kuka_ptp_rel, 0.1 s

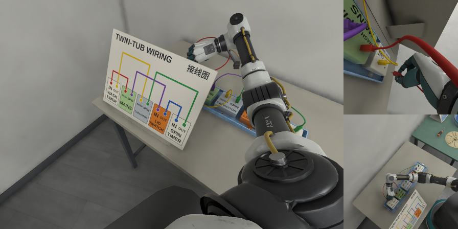R joints 44 52 59 99 -91 -123, 562 -487 108, 70 16 -69, -10 99 13, 1, tips 17 35 124, 16 58 125, 6 45 63, -10 43 56, -22 42 51. Torso joints 315. Base. Camera 83 -49 557, 48 -36 -80, -56 -83 3

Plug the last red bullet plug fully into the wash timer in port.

PTP_REL {A1 0.24, A2 -0.53, A3 -0.51, A4 -0.10, A5 -1.80, A6 -4.29}
GRIP(0.0)
SET_thumb({thumb_x -0.5, thumb_y -0.9, thumb_z 0.3})
